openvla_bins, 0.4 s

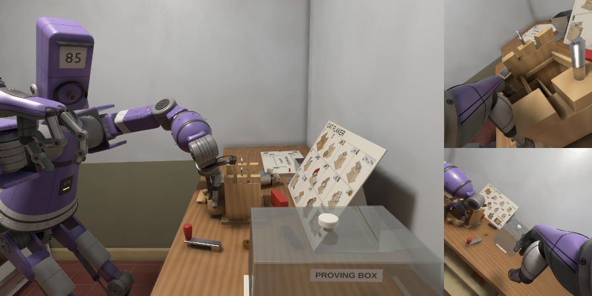R -274 20 459, 26 93 26, 96 -28 2, 38, tips 15 20 124, 24 73 125, 6 73 125, -10 41 66. L -19 165 901, 7 97 25, -5 25 -97, 91, tips 15 10 123, 21 -99 126, 4 -93 126, -12 -92 122. Base. Camera 437, -6 -97 -25

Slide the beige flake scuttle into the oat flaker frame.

128 128 128 128 128 128 102 128 128 128 128 128 128 128 128 128 128 128 128 130 131 128 128 128 128 205 128 128 128 128 128 128 127 128 128 127 127 128 128 128 128
